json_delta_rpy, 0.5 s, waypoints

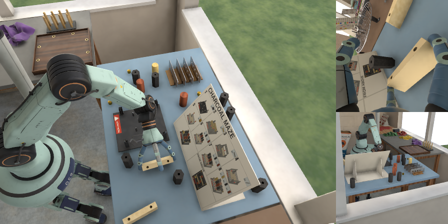R 465 68 81, 38 -78 -50, -22 44 -87, 142, tips 0 -77 147, 74 38 145, -74 38 145. Base. Camera 540 -223 932, -8 54 -84, 99 16 1

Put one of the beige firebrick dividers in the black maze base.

{"arm": {"position": {"x": -4.8, "y": 8.8, "z": 2.5}, "rotation": {"roll": -15.2, "pitch": -7.0, "yaw": 1.0}, "grip": 0.92, "thumb": {"thumb_x": 0.0, "thumb_y": 0.2, "thumb_z": -0.1}, "index": {"index_x": -14.0, "index_y": -3.2, "index_z": 4.0}, "middle": {"middle_x": 13.2, "middle_y": -2.6, "middle_z": 4.9}}}
